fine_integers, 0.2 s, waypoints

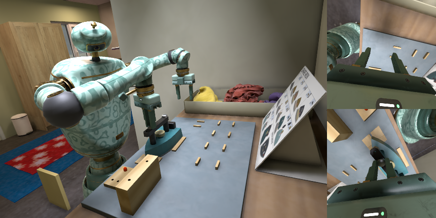R 438 -105 948, 0 0 -100, -93 38 0, 22. L 439 251 952, -1 0 -100, 100 -1 -1, 60. Base. Camera 824 -659 1226, -48 82 -31, 88 46 -13
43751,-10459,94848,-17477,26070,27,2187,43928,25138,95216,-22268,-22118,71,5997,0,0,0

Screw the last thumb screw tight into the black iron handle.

43774,-10493,94995,-15280,27374,45,1238,43906,25097,95228,-22264,-22116,62,5997,-6,1,1
